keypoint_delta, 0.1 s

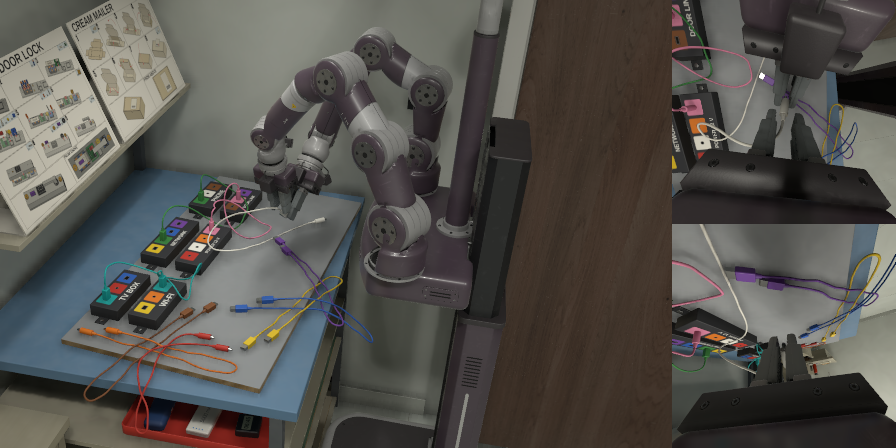R -68 940 1632, -35 74 -57, 85 0 -52, 12. L -85 900 1602, 14 96 23, 86 0 -51, 24. Base. Camera 1074, 3 51 86, 100 -6 0

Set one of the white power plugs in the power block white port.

R500499500507501494491501504 L504514507495502493495501492 B500500500
